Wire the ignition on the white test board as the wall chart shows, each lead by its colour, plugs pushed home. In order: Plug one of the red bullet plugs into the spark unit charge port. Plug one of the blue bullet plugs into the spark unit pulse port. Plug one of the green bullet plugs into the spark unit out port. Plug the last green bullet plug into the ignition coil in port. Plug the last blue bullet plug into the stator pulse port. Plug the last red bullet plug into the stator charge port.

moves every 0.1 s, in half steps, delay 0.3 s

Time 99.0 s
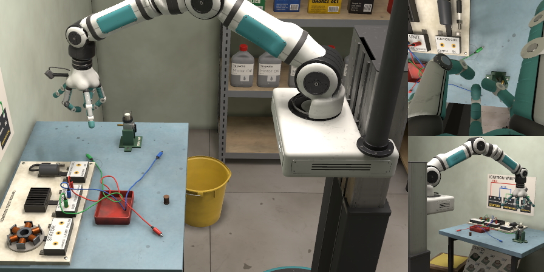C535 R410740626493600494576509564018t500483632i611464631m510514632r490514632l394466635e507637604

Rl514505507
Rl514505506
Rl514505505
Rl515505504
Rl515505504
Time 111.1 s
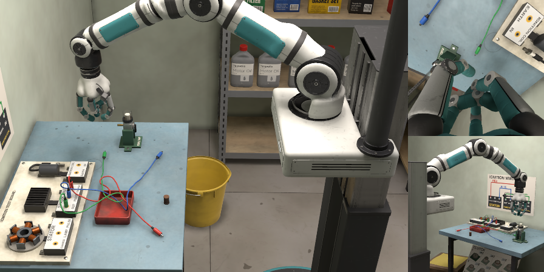C535 R421747630507600500407507537024t500484640i484505614m513518646r487518646l521508589e506639605

R504496500500496500500t500511494i509497513m489485489r511485489l488495530
R504484500498474500500t500507494i561480539m491488486r509488486l438479563
R504470500496452498500t500501496i620461519m496495491r504495491l375458544
R504466500496450498500t500494498m503506497r497503495l380460523
R502470500498460498500t500495497i577476483m504505498r497504496
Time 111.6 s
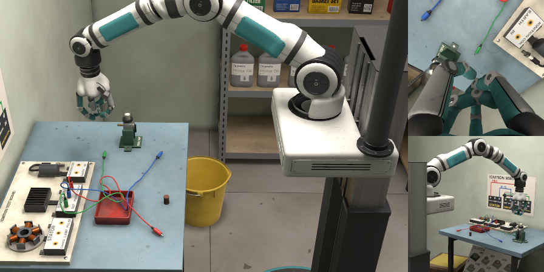C535 R421746630507600500404507528006t500489636i494501629m507508639r493510640l515505612e506639605

R502482500498478500500t500495499i528491483m502504497r498504497l468490484
R502494500500492500500l487496491
R504500500t500499500i508498494l490497491
Rt500500499i505498496
Ri505499496
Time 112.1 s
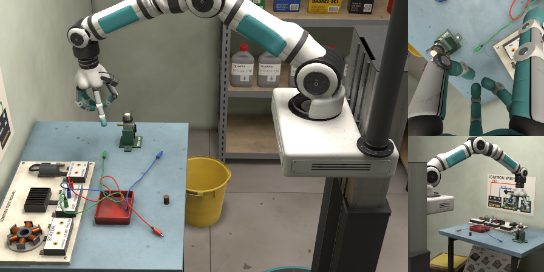C535 R421740630508600500400508498017t500484633i603466638m510514634r491513633l396466636e507637604

Ri504499497
hold
Rl507502506
hold
Rl513504509
Rl513505509
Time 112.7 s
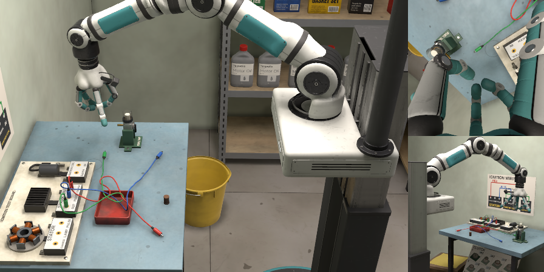C535 R421740630509600501400509497018t500483632i609465633m510514633r490514633l391465633e507637604

Rl513505508
Rl514505507
Rl514504506
Rl515504506
Rl515505505
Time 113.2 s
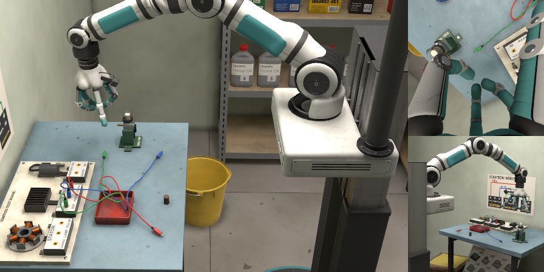C535 R421740630509600501400509498018t500483632i609465633m510514633r490514633l410471646e507637604

Rl515505504
Rl515505503
Rl515505502
Ri499500500l515505502
Ri492502506l515505501
